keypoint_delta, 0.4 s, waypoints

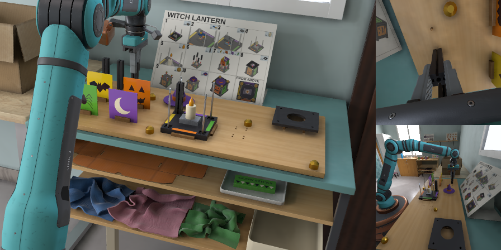R -149 503 1447, 0 100 0, -27 0 -96, 19. Camera 607, 3 44 90, 100 -7 0

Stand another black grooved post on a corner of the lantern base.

R505458496494500482504500519
